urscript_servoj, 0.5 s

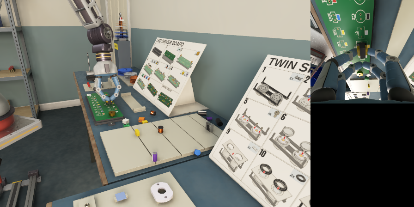R joints 28 25 128 -24 34 40, 631 -241 51, -17 -17 -97, 68 -73 1, 21, tips 18 -17 147, 18 20 147, -18 7 143, -18 -7 143. Torso joints 361. Base. Camera -45 -692 339, 87 32 -37, 35 -94 0
servoj([0.4867, 0.4311, 2.2273, -0.4210, 0.5975, 0.6953])
rq_move(213)
set_thumb([0.018, -0.017, 0.147])
set_index([0.018, 0.020, 0.147])
set_middle([-0.018, 0.007, 0.143])
set_ring([-0.018, -0.007, 0.143])
set_torso([0.361])
set_base([0.000, 0.000, 0.0000])

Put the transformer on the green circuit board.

servoj([0.4740, 0.4140, 2.2574, -0.4891, 0.5574, 0.7796])
rq_move(243)
set_thumb([0.018, -0.007, 0.143])
set_index([0.018, 0.004, 0.142])
set_middle([-0.018, 0.004, 0.142])
set_ring([-0.018, -0.004, 0.142])
